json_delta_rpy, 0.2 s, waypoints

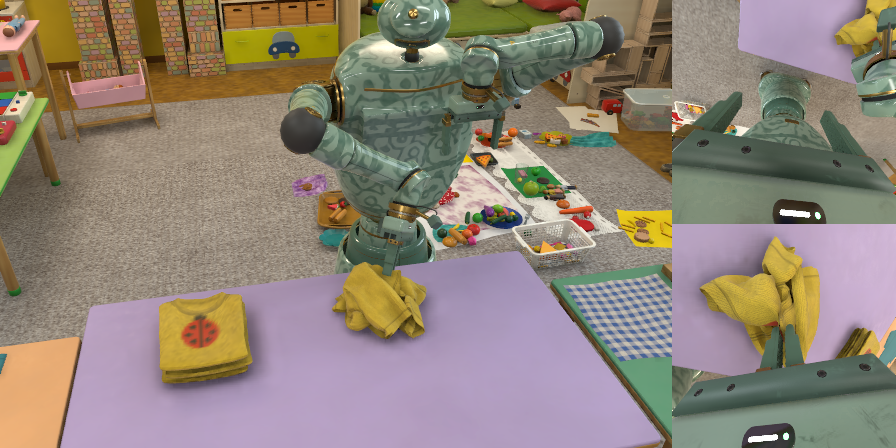R 471 -155 831, 41 -34 -85, 66 -53 53, 6. L 341 75 1053, 0 0 -100, 0 -100 0, 110. Base. Camera 1509 -517 1683, -81 19 -55, 23 97 -1

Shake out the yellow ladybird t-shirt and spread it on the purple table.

{"right": {"position": {"x": 1.4, "y": -1.0, "z": 22.8}, "rotation": {"roll": -0.2, "pitch": 0.0, "yaw": -0.1}, "grip": 0.00}, "left": {"position": {"x": -0.2, "y": -0.1, "z": 0.0}}}
